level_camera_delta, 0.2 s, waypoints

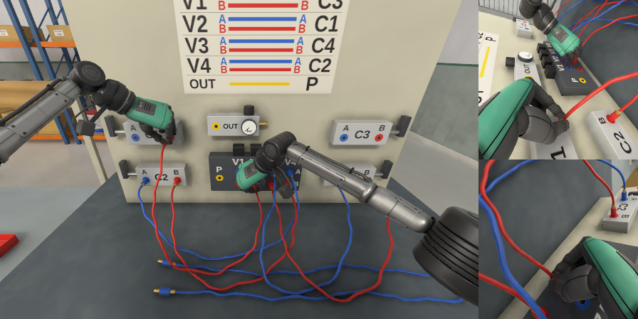R 51 380 523, 27 78 57, -94 34 -1, 0, tips 15 38 124, 16 54 126, 6 45 63, -10 42 56, -22 42 51. L -202 215 528, 0 83 56, -100 -1 0, 0, tips 17 -36 124, 17 -52 126, 6 -44 63, -10 -42 56, -22 -42 51. Base. Head 0 22. Camera 500, 0 46 89, 100 0 0

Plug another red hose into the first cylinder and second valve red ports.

R499501496500500500501t505537480i508462477m500500500r500500501l500500500 L500501496500500500500t502463481i509539476m500500500r500500500l500500500 B501500500
